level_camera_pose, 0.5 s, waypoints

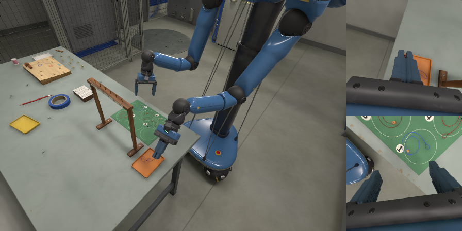R -127 691 855, -10 98 -18, -95 -15 -26, 94. L -26 646 398, -41 65 -64, -84 0 54, 4. Camera 771, 5 71 70, 100 -7 0
R468673464490598482405485474094 L494661349459565436416500554004

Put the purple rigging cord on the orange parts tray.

L484669362459565435416500554005
